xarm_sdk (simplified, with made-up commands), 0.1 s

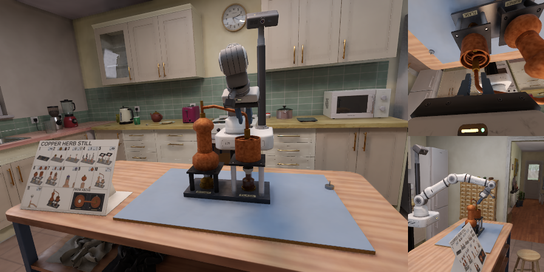R 630 118 300, -57 7 -82, -12 -99 0, 23. Base. Camera 1360 196 402, -93 -30 -20, -29 95 -7
arm.set_servo_cartesian([630.3, 117.6, 300.5, -179.9, 34.7, -6.7])
arm.set_gripper_position(175)
base.move(0.0, 0.0, 0.0)

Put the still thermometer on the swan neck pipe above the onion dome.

arm.set_servo_cartesian([634.3, 126.2, 296.3, -182.1, 33.5, -8.9])
arm.set_gripper_position(368)
